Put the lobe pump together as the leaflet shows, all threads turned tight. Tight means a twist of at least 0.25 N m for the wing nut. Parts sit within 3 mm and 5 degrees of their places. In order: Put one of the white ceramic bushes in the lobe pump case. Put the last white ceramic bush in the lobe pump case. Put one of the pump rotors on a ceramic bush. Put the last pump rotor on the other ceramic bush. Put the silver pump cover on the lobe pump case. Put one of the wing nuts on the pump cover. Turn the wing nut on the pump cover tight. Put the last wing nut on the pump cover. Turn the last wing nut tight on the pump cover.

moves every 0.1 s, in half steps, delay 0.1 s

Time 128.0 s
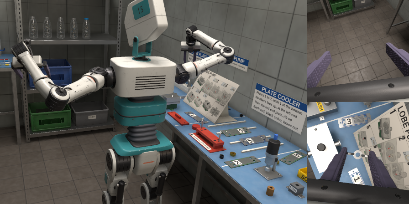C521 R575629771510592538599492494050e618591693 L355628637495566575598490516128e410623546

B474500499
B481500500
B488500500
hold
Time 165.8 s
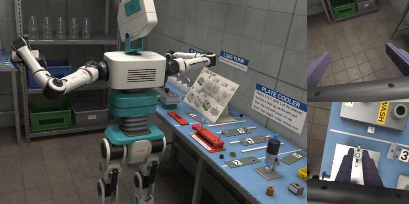C521 R530682801487596524588500548020e601610743 L341629667494566575598490517128e396623579

R501506502501544502500
R501506502500560500500
R501506502500574500500
R501506502500586500500
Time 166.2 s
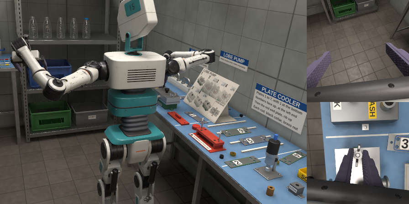C521 R530682801497596528599500512020e595600748 L341629667494566575598490517128e396623579

R501506502500592500500
R501506502501588502500e443458540
R501506502501554502500
R499506503501520502500
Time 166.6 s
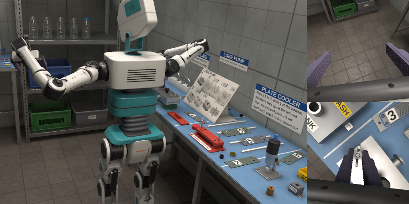C521 R531682801512596525589500455020e586591754 L341629667494566575598490517128e396623579

hold
hold
R499506503501500502514
hold
hold
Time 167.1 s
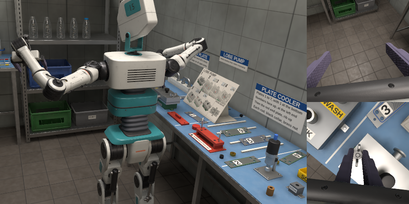C521 R531682801514596524585500448020e584590755 L341629667494566575598490517128e396623579

hold
R499500498496500501500
R499488496482500509500
R497478499471500518500
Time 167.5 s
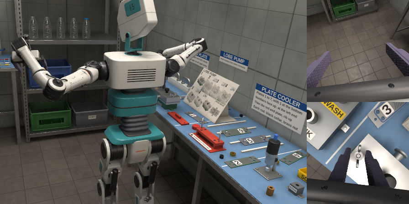C521 R530682801513597521585500448034e585591755 L341629668494566575598490517128e396623579

R491476504470500521500
R482480509474500517480
R471488514486500508500
R466496518494500502466
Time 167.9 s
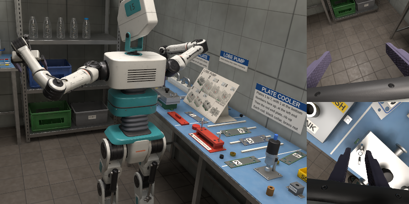C521 R528678802500600501585500447034e583591757 L341628668494566575598490517128e396623579

R477500512
hold
R501500502503500501500
R501502502
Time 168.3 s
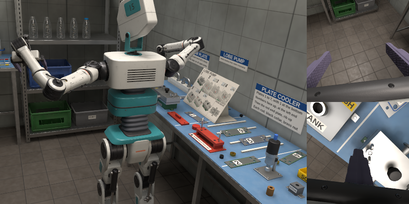C521 R524678804500600499585500448000e580590759 L341629668494566575598490517128e396623579

R500512500
R503522501500498500500
R520518513500492500500
R539508523500484500500
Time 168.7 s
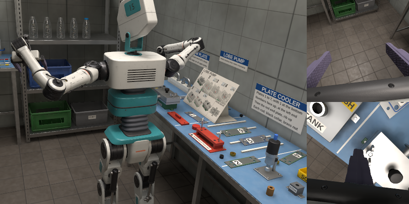C521 R524680804499600500586501448000e580590759 L341629668494566575598490517128e396623579

R550502512500480500500
R553500492500480500500
R542500470500480500500e549534467
R529502454499480498500
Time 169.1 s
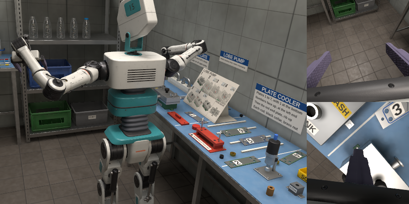C521 R533681807499600500592501460000e586594755 L341629668494566575598490517128e396623579

R507502448499480498500
R484500450500480500500
R463500461500480500500
R450500477500480500500
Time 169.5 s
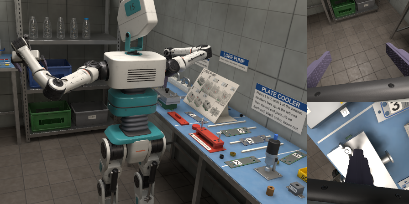C521 R535681795499600501597501477000e593599750 L341629668494566575598490517128e396623579

R447500502497480499500
R451500522498480501500
R465500542499480503500
R486500551501480502500
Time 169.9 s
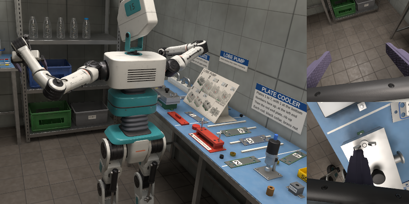C521 R524681797500600500600500492000e583592757 L341629668494566575598490517128e396623579

R510500552501482502500
R531500546501482502500
R547500526501480502500e525524488
R553502504502480499500
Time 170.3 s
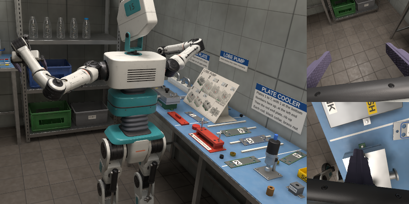C521 R527681807499600499600501506000e583594758 L341629668494566575598490517128e396623579

R551502482502480499500
R540500465502480499500
R517500452499480498500
R497502445499480498500
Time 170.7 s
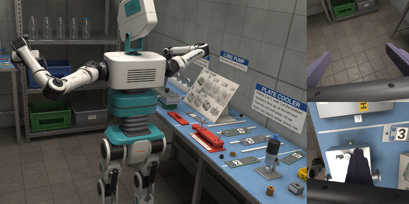C521 R537681802499600501598501522000e592600751 L341629668494566575598490517128e396623579

R474502452499480498500
R459500467498480501500
R448500489498480501500
R445498509500480500500
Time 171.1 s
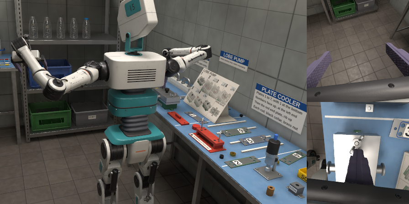C521 R531682794499600500593501536000e590597752 L341628668494566575598490517128e396623579

R457498532500480500500e453478538
R474500549499480503500e461486531
R496500555501482502500e476496520
R518500551503482501500
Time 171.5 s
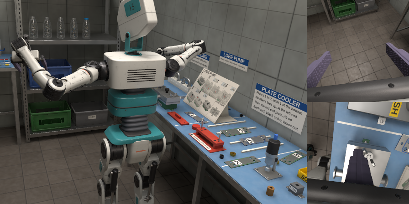C521 R523681801500600499587501550000e581593759 L341629668494566575598490517128e396623579

R539502534501480502500
R552502518501480502500
R554502495502480499500
R546500475502480499500
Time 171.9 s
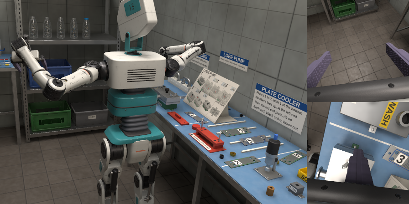C521 R532682807499600500578501562000e587597756 L341629668494566575598490517128e396623579

R530500456501480497500
R511502446499480498500
R486502450499480498500
R466500460499482498500
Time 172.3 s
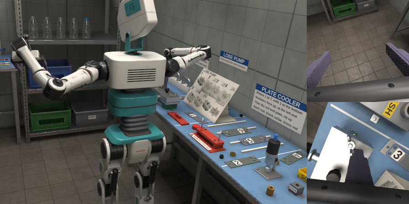C521 R536682798499600501568500574000e594602750 L341629668494566575598490517128e396623579

R452500476498480501500
R445500496498480501500
R453500521498480501500e456472535
R463498541501480502500e457480532
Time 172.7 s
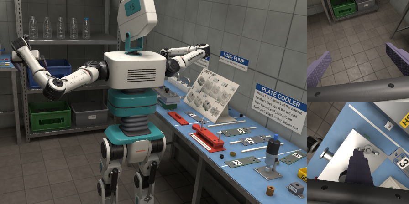C521 R527682794500600500556500583000e587596756 L341629668494566575598490517128e396623579

R484498552501480502500e467492526
R506500553500480500500
R529502545501480502500
R544502530503482501500
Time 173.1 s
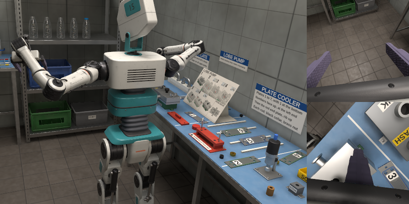C521 R525682805500600499542501591000e582595759 L341629668494566575598490517128e396623579

R554502506502482499500
R552500485502480499500
R540502465499480498500
R521502451499480498500
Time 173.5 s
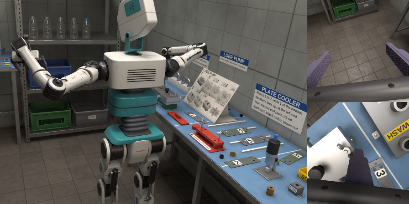C521 R535682805499600500529500596000e591600753 L341629668494566575598490517128e396623579

R498500447500480500500
R478500451500480500500
R460500464497480499500
R449500486497480499500e468474528
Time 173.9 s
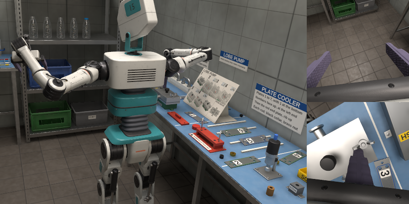C521 R535682796499600501516499599000e594603750 L341628668494566575598490517128e396623579

R448500510498480501500
R454496525501482502500
R473484519501490502500
R498474505501496502540
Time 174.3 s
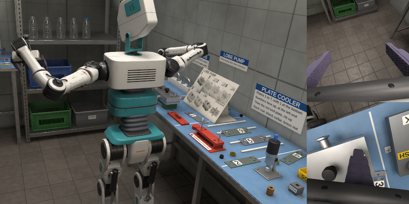C521 R524682797500600500500500600000e585596757 L341629668494566575598490517128e396623579

R526480511501500502540
R544494523500500500540
R533502519500500500540
R512500508500500500532
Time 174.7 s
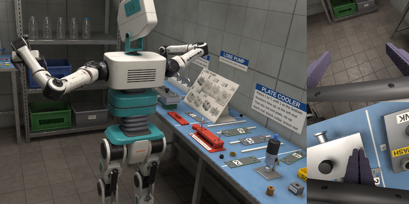C521 R530678800499600500499500600023e589598754 L341629668494566575598490517128e396623579

hold
hold
hold
hold
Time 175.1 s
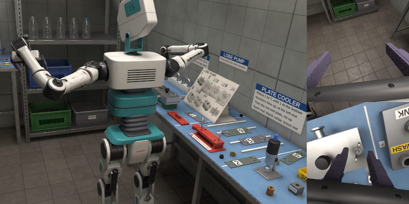C521 R530678801499600500499500600044e589598754 L341629668494566575598490517128e396623579

R499512498499502498500
R499524498499506498500
R500530500500506500500
R502526499502506499460
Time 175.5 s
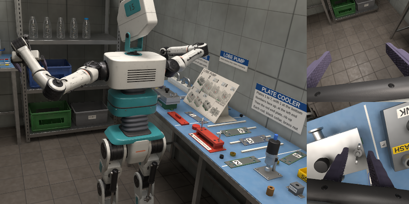C521 R530683800500600500502500600044e588598755 L341629668494566575598490517128e396623579

R501516497502504499460
R499504498500500500460
hold
hold
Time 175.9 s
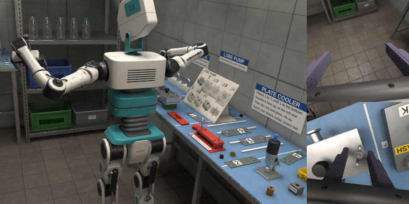C521 R530684800500600500504500600026e588598755 L341629668494566575598490517128e396623579

R500500500500500500475
hold
hold
R500500500500506500500
R500500500500538500500e501504502
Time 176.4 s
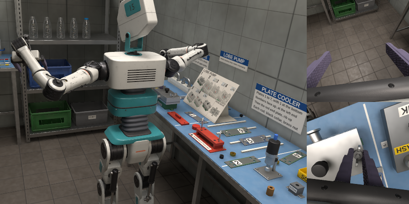C521 R530684800500600500505500600020e588598756 L341629668494566575598490517128e396623579

R500500500500572500500
R500500500500586500500
R500500500500586500500
R500500500500586500500
